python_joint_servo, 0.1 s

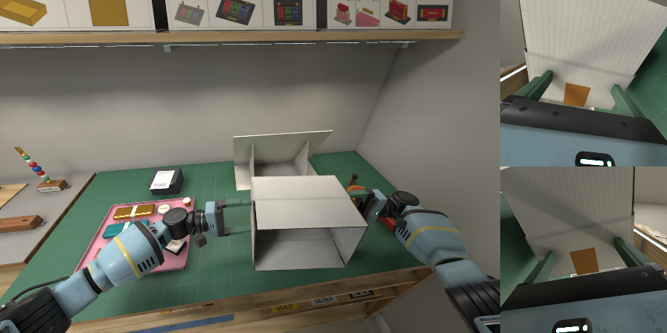R joints 47 36 -16 51 128 -102 -3, 488 -309 160, -3 100 1, 7 -1 100, 108. L joints 53 28 -59 82 141 -42 -2, 483 -17 153, 8 -100 -2, -9 1 -100, 110. Torso joints 491. Base. Camera 135 -5 626, 78 -4 -62, -6 -100 0
right.servo_j([0.823, 0.629, -0.287, 0.899, 2.237, -1.786, -0.052])
right.gripper.move(0.108)
left.servo_j([0.923, 0.484, -1.031, 1.428, 2.458, -0.739, -0.027])
left.gripper.move(0.110)
torso.move(0.491)
base.move(0.000, 0.000, 0.000)

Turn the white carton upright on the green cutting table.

right.servo_j([0.774, 0.651, -0.293, 0.985, 2.237, -1.707, 0.095])
left.servo_j([0.912, 0.487, -1.052, 1.476, 2.450, -0.645, 0.116])
